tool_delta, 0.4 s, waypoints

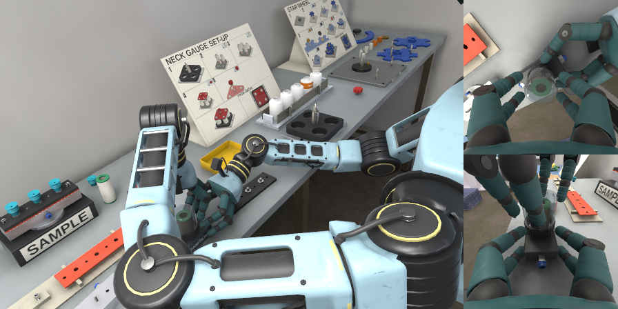R -126 571 588, -62 34 -71, -75 0 66, 42, tips 19 -29 131, 19 29 131, -19 33 132, -19 -32 132. L -150 518 560, 0 100 0, 95 0 30, 53, tips 19 34 131, 19 -34 131, -19 -35 131, -19 34 131. Base. Camera 608, -5 56 83, 100 9 0

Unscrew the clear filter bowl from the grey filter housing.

R500500500501500500499t500500500i500500500m500458484r500541484 L500500501500500542477t500486498i500518497m500518497r500482497 B500500500
